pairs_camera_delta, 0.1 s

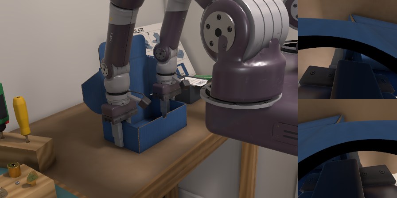R 65 57 1080, 5 94 35, 66 -29 69, 13. L -76 121 931, 6 93 35, 66 -30 68, 23. Base. Camera 1300, -5 -94 -35

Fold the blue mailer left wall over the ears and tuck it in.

R: position x=-1 y=+0 z=-1 rotation rx=+0.0 ry=-0.1 rz=+0.0 grip=-13 | L: position x=-4 y=+3 z=-4 rotation rx=-1.2 ry=-0.3 rz=+1.1 grip=-5 | base forward=+0 left=+0 turn_left=+0.0
